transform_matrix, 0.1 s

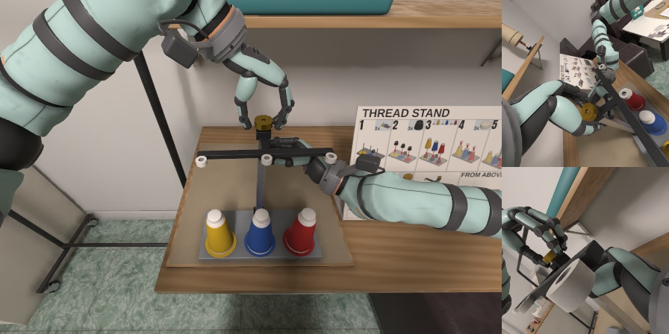R 487 -25 1033, -7 100 5, 100 7 0, 11, tips 13 27 104, 18 50 106, 4 51 106. L 485 -19 1099, 0 1 -100, -19 98 1, 35, tips 12 -16 104, 21 -64 106, 5 -63 105. Base. Head 0 31. Camera 208 0 1274, 71 0 -71, 0 -100 0
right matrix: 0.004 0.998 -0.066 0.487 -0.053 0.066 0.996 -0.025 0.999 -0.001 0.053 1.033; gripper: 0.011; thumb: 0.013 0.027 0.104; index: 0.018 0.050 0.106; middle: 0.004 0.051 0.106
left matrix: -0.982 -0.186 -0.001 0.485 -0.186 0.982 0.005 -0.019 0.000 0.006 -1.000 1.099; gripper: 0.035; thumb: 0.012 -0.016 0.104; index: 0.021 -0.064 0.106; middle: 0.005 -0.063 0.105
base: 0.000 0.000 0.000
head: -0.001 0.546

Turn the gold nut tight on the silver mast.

right matrix: 0.005 0.998 -0.066 0.487 -0.054 0.066 0.996 -0.025 0.999 -0.001 0.054 1.033; gripper: 0.000; thumb: 0.015 0.045 0.098; index: 0.017 0.039 0.102; middle: 0.004 0.047 0.104
left matrix: -0.796 -0.605 -0.004 0.484 -0.605 0.796 0.005 -0.020 0.000 0.006 -1.000 1.100; gripper: 0.036; thumb: 0.012 -0.015 0.104; index: 0.020 -0.064 0.105; middle: 0.005 -0.063 0.106
base: 0.000 0.000 0.001
